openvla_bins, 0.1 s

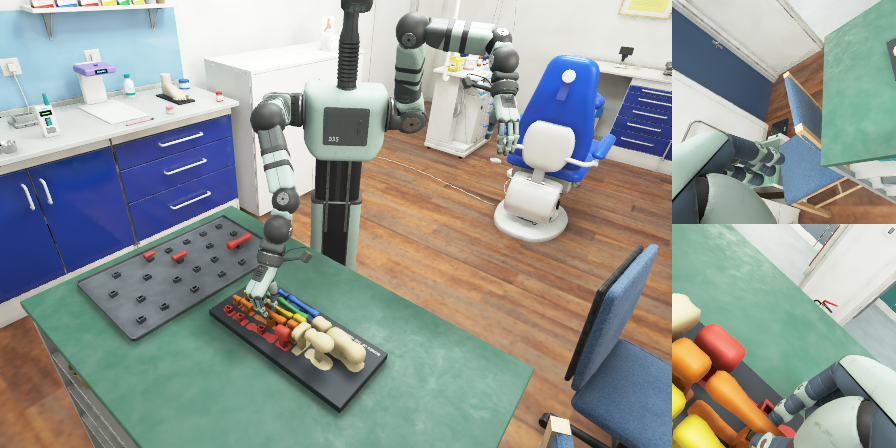R -164 213 1002, 14 88 46, -60 45 -67, 2, tips 14 28 104, 14 47 106, 5 38 53, -8 36 46. L 400 -204 1039, -5 84 54, -4 -54 84, 81, tips 13 10 103, 18 -89 104, 3 -89 105, -11 -90 102. Base. Camera 796, 5 -84 -54

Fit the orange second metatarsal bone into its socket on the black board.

128 128 128 128 128 128 0 128 128 128 128 128 128 128 128 128 128 128 128 128 128 128 128 128 128 255 128 128 128 128 128 128 128 128 128 128 128 128 128 128 128
